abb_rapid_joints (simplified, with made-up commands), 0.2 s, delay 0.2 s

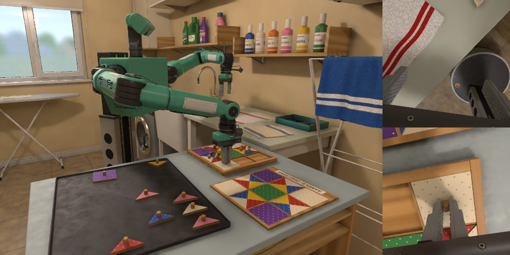R joints 89 33 -103 84 -90 77 82, 660 -184 37, -1 -1 -100, -52 -86 1, 11. L joints -9 105 17 127 106 -87 40, 406 412 221, 0 0 -100, 0 -100 0, 110. Torso joints 642. Base. Camera 1021 -1093 439, -48 84 -26, 87 50 -1
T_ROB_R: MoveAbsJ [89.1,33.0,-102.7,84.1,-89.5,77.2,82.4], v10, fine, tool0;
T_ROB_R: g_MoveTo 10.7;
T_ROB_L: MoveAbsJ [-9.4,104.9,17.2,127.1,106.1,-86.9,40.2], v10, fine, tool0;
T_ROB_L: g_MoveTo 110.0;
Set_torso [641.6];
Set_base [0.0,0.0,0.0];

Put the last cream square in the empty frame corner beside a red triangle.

T_ROB_R: MoveAbsJ [89.0,32.9,-102.7,84.0,-89.6,77.2,82.3], v10, fine, tool0;
T_ROB_R: g_MoveTo 25.7;
